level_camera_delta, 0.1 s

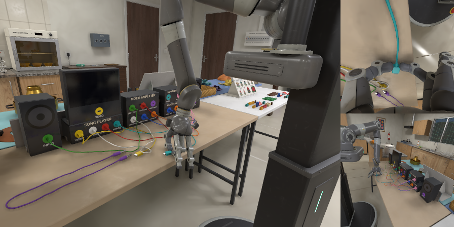R 22 435 736, -22 97 -14, 46 -2 -89, 13, tips 0 -21 156, 30 112 167, 0 15 159, -30 115 165. Base. Camera 437, 1 32 95, 100 -4 0

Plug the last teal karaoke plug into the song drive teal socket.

R501504498499500500487t500521490i500495503m500469479r500492505 B500500500
